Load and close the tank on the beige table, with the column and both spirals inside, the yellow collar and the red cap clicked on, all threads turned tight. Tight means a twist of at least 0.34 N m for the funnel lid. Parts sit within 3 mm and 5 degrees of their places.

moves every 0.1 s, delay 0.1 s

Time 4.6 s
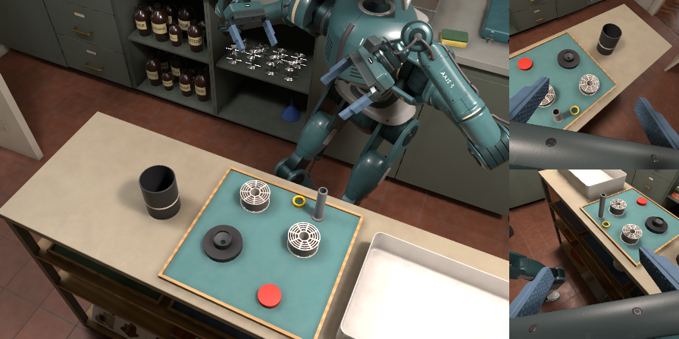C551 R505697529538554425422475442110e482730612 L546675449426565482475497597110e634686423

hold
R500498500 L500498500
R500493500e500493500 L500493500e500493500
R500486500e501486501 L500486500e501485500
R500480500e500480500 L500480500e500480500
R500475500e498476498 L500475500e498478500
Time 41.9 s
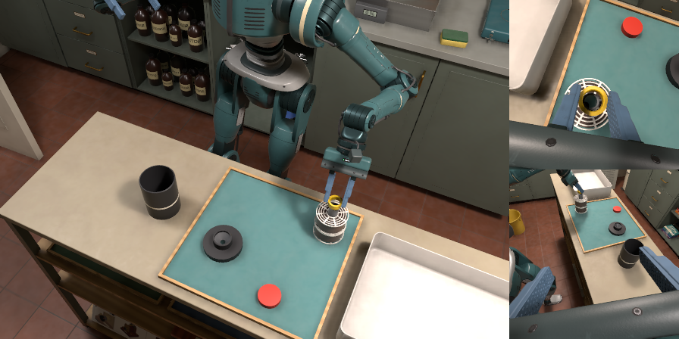C551 R428665520557554438440475424110e383697594 L553733416479579443406500535034e606715505

L500510500
L500510499
L500511499499500501500
L500514500
L500515500500500500500
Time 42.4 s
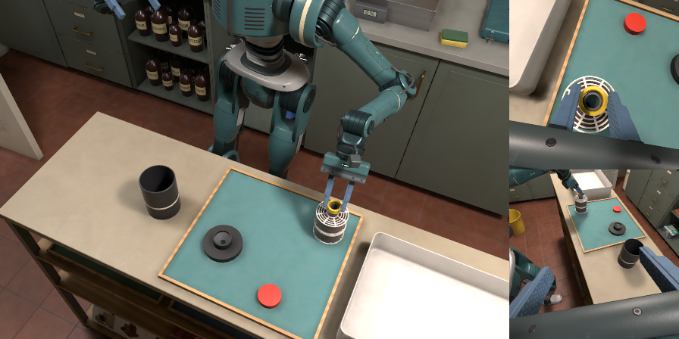C551 R428665520557554438440475424110e383697594 L553738416478579442406500535034e605716507

L500514500501499499500
L499513500502500499500
L500515501503500499500
L500516501
L500514500
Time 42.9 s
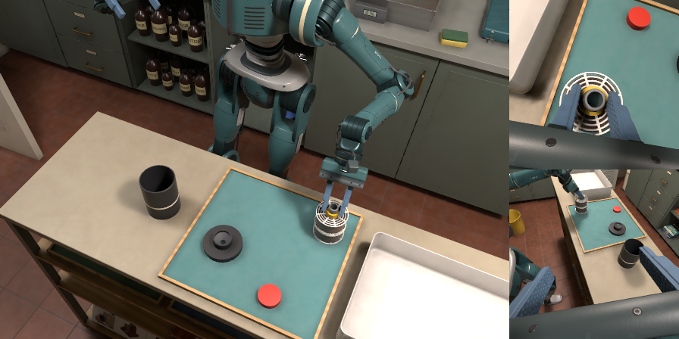C551 R428665521557554437440474424110e384697594 L553743416479579442406501535034e604717508

L500507500502500500500
L500499500501500501500
L500493500
L500489501500500500500
L500491501
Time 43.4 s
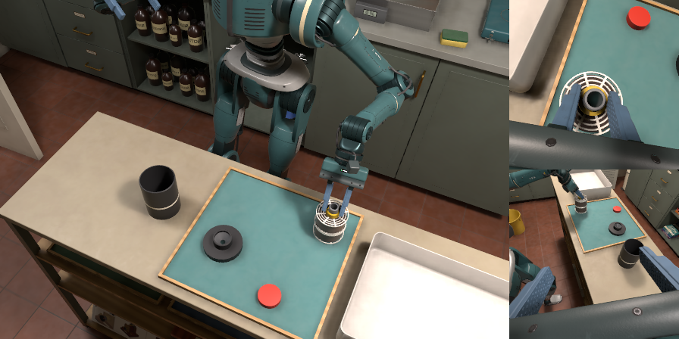C551 R428665520557554438440475424110e383697594 L553742416478579443406500535034e605717508

L500496500
hold
hold
L498489500500501500500
L493480501500503500500
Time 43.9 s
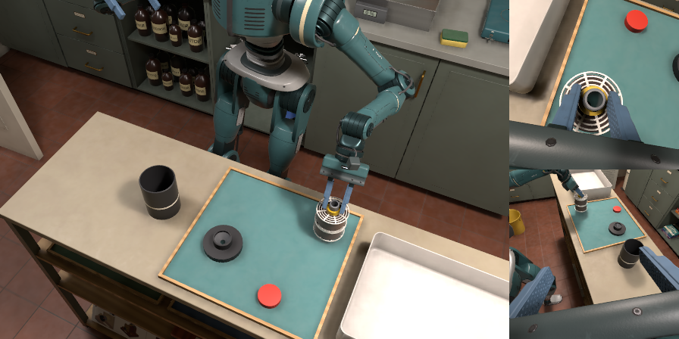C551 R428665520557554438440475424110e383697594 L553739416478579443406500535034e605717508

L477479505500507500500
L461483509500511500500
L452486510500513500500
L450487510500513501500
L450487511500513501500
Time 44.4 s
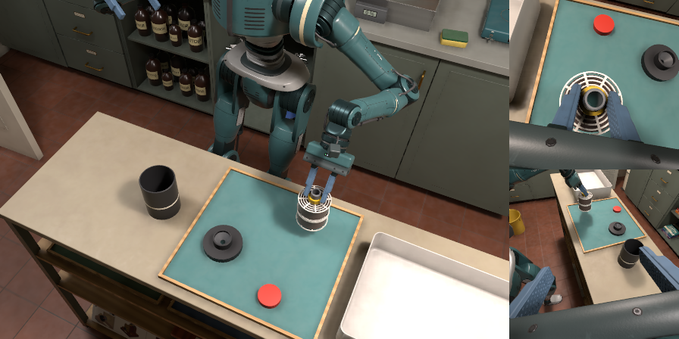C551 R428665520556554438440475424110e383697594 L537730419470579446413500549034e604713497

L450488511500513500500
L450488511500513500500
L450488511500513501500
L450487511500514501500
L450488511500514501500e461509474
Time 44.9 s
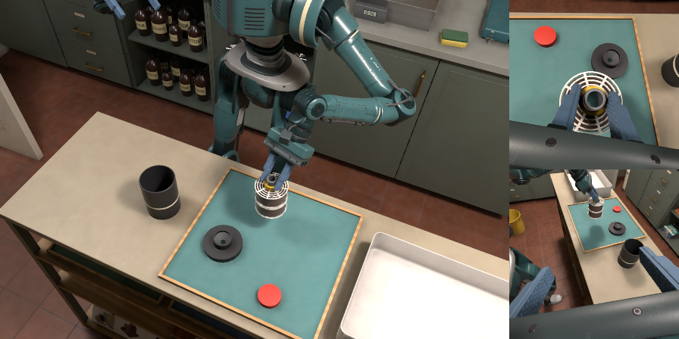C551 R428665520556554438440475424110e383697594 L509723424458579455427501568034e595709478

L450488511500513501500e456511478
L450487511500513501500
L450487511500513501500
L450488511500513501500
L451488511500513500500
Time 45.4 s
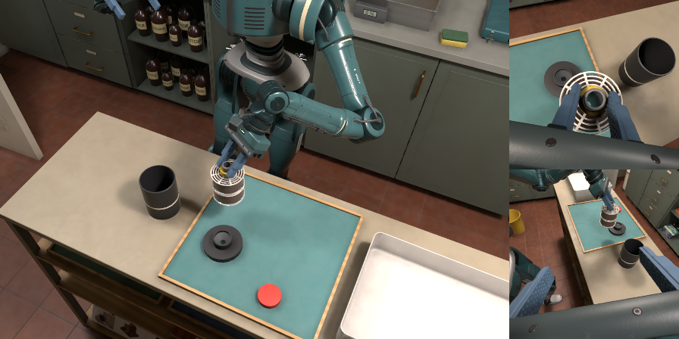C551 R428665520556554438440475424110e384697594 L482716430448579467447500585034e572713465

L451488512500513500500
L452488511500513501500
L456490510500512501500e459496495
L465495508500509501500
L476499506500506501500
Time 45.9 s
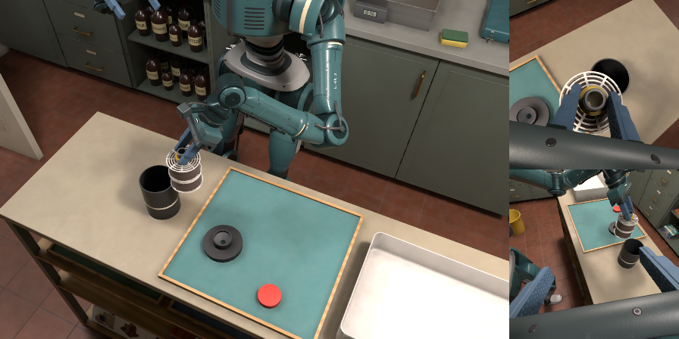C551 R428665520556554438440475424110e384697594 L455710436442579481469500595034e547711458

L489500503500503501500
L497500501500501500500
hold
hold
L490500502
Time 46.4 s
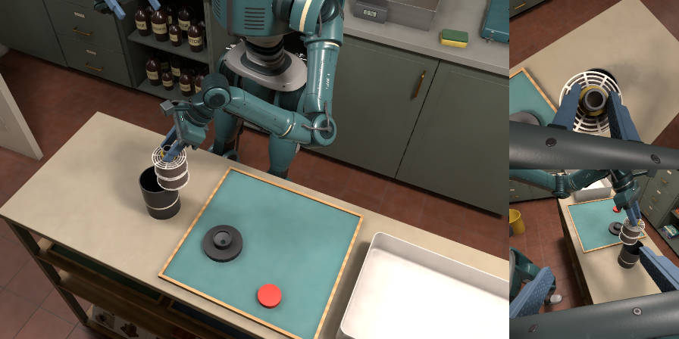C551 R428665520556554438440475424110e384697594 L448710437441579485475500597034e542710458

L480501504
L476501505
L479501504
L486501503
L493503501
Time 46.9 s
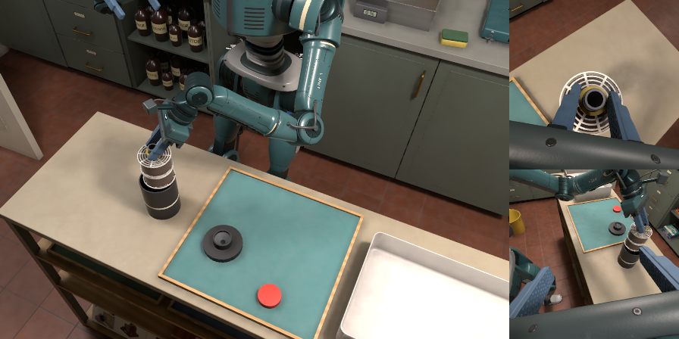C551 R428665520557554438440475424110e384697594 L438711439441579485475500597034e534709458

L497505501
L499508501
L500509500
L501511499
L500515500
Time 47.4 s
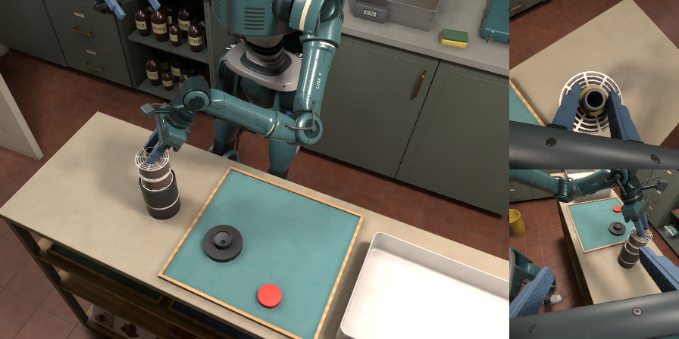C551 R428665520557554438440475424110e384697594 L437715439441579485475500597034e533710459

L500521500
L500527500
L501530500
L501531501
L501530501e506513511
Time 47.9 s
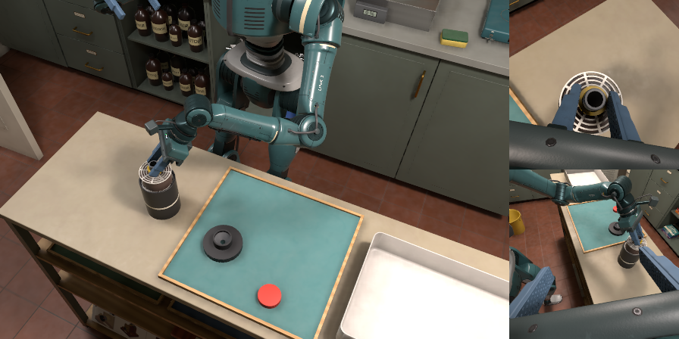C551 R428665520557554438440475424110e384697594 L437729439441579485475500597034e537715462

L500524500
L500518500
L500513500
L501511500
L500510501
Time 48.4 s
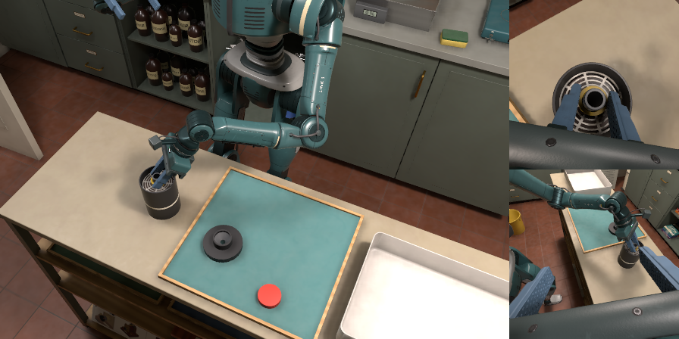C551 R428665520556554438440475424110e384697594 L437740440441579485475500597034e539719466

L500510500
L500506500
hold
hold
L501503500500500500510
L501503500501500500508
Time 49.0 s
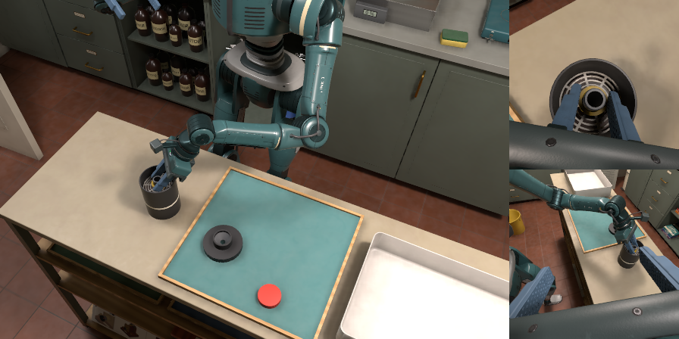C551 R428665520556554438440475424110e384697594 L437743440440579484475500597034e539721467

hold
L500499500500500500500
R499501498 L500497500
R495504490500502499500 L500488500
R490508480500504498500 L500478500
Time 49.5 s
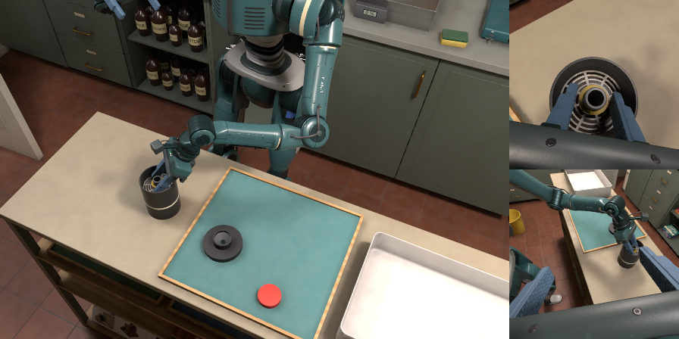C551 R428665520556554438440475424110e384697594 L437743440440579485475500597042e540721467

R484513470500505496500 L502474498501497498500
R481517462499507495500 L506477495503493497500
R481522458499508495500 L512487489505489495500
R484527458499507496500 L519499484507486493500
R487530459499507496500 L522506482507485493500
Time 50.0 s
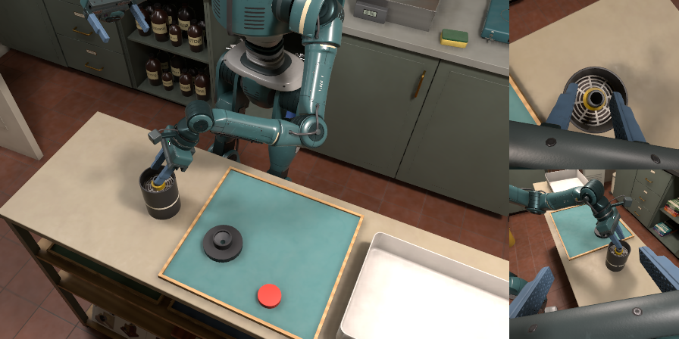C551 R420673502553550432431479431110e386703589 L440732437445582482465497594042e537716463

R490533460499507496500 L523508483507485493500
R494536463500507496500 L523508483507485493500
R497538465500507496500e516522488 L522508483507485493500e500500499
R500539467499507496500 L522508483507485493500
R503541469499507496500 L522509484507485493500
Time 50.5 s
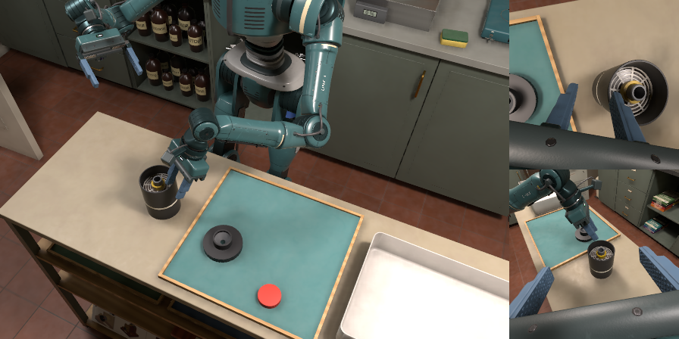C551 R415692481548545425422484440110e393713582 L452736428462591481439491579042e539715462

R506543471499508496500 L522508483507485493500
R509544474499507495500 L522508484507485493500e503492493
R512544477499507495500 L522508484507485493500e505489491
R514544479500507496500 L522509484507485493500e503490492
R517544482500507496500 L521508484507485493500e503487491
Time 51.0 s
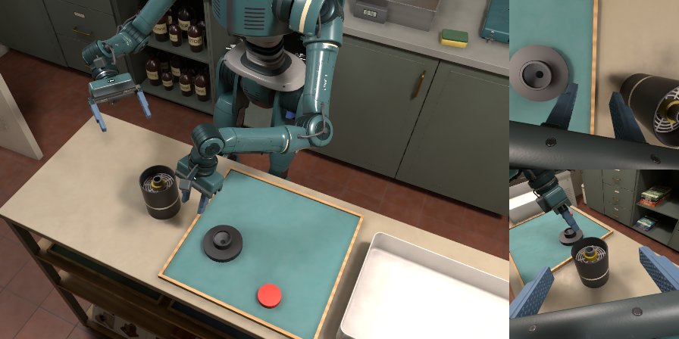C551 R419716466542540419413491451110e404725578 L465741419480597485418491556042e540712459

R519545484499508495500 L521508485507485493500e503487491
R519543487499508495500 L522507485507485494500e500491494
R519539490500507496500 L522508485507485493500
R516530493500506497500 L519507486506487494500
R511521495500505497500 L515505489505489495500
